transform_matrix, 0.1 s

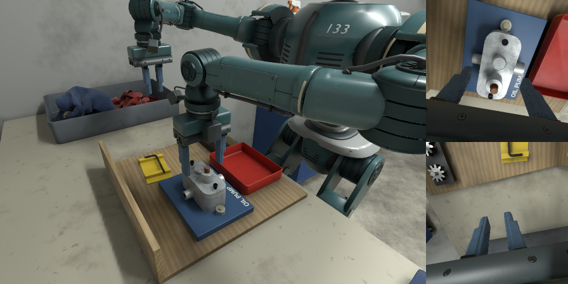R 431 -282 200, -1 0 -100, 100 1 -1, 24. L 447 23 118, 0 0 -100, -100 -1 0, 76. Base. Camera 667 398 432, -47 -72 -51, -84 54 1
right matrix: -0.011 1.000 -0.007 0.431 1.000 0.011 -0.004 -0.282 -0.004 -0.007 -1.000 0.200; gripper: 0.024
left matrix: 0.013 -1.000 0.004 0.447 -1.000 -0.013 0.002 0.023 -0.002 -0.004 -1.000 0.118; gripper: 0.076
base: 0.000 0.000 0.000

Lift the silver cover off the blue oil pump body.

right matrix: -0.011 1.000 -0.008 0.432 1.000 0.011 -0.004 -0.282 -0.004 -0.008 -1.000 0.200
left matrix: 0.013 -1.000 0.004 0.447 -1.000 -0.013 0.002 0.023 -0.002 -0.004 -1.000 0.092
